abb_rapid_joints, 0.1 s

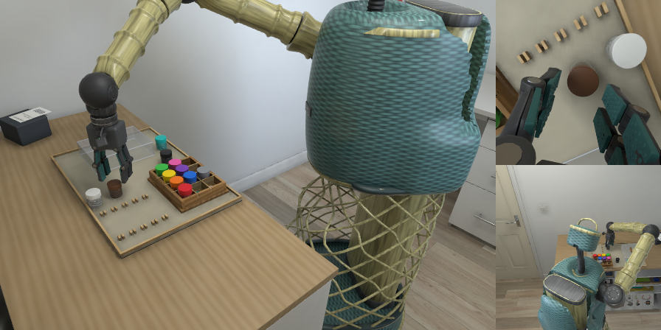R joints 114 8 57 89 117 64 -10, 754 126 76, 1 0 -100, 97 -22 1, 50. Torso joints 558. Base. Camera 494 992 623, -10 -84 -53, -99 11 2
MoveAbsJ [114.4,8.3,57.1,88.9,117.3,63.9,-10.0], vmax, fine, tool0;
g_MoveTo 50.5;
Set_torso [557.6];
Set_base [0.0,0.0,0.0];

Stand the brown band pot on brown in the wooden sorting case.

MoveAbsJ [113.8,8.1,56.1,88.9,117.0,62.7,-10.1], vmax, fine, tool0;
Set_torso [558.8];
